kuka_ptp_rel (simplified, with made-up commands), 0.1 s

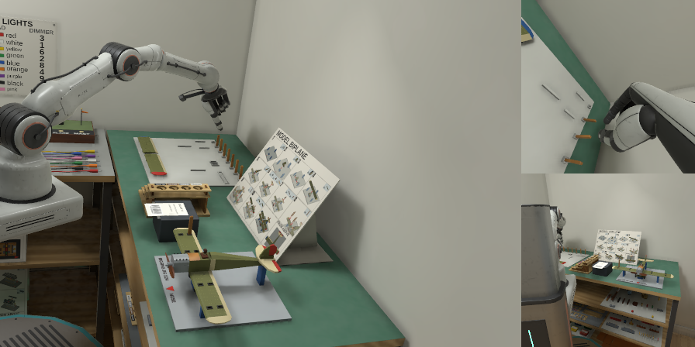R joints -5 57 49 18 36 -86, 949 124 124, 41 -24 -88, 57 82 4, 5, tips 21 48 177, 22 85 178, 9 62 105, -14 57 94, -30 55 84. Torso joints 485. Base. Camera -599 -1291 793, 74 56 -38, 64 -75 16

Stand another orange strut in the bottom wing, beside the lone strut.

PTP_REL {A1 -0.08, A2 2.21, A3 -2.54, A4 2.28, A5 0.05, A6 -3.47}
GRIP(4.7)
